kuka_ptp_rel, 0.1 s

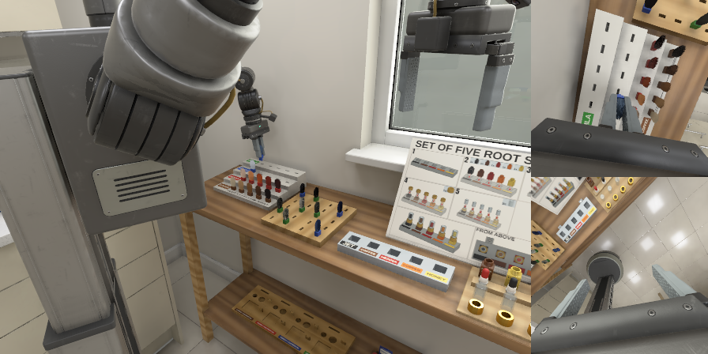R joints -30 140 50 117 -74 40 157, 430 -324 471, 0 0 -100, 0 -100 0, 110. L joints 96 67 -119 93 -58 7 -125, 478 498 140, 9 -15 -98, -88 -48 0, 11. Torso joints 826. Base. Camera 54 -639 584, 33 85 -41, 92 -38 -6

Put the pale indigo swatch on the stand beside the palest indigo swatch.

L: PTP_REL {A1 -0.08, A2 -0.02, A3 0.00, A4 -0.12, A5 0.06, A6 0.03, A7 -0.09}
L: GRIP(0.0)
